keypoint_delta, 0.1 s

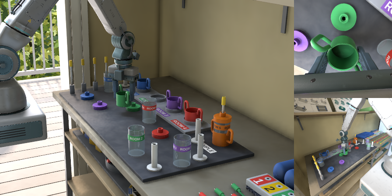R -87 571 1679, 0 100 0, 90 0 -44, 59. Base. Camera 656, 0 33 95, 100 0 0

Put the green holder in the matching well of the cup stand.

R539493541502500496497500505 B500500500
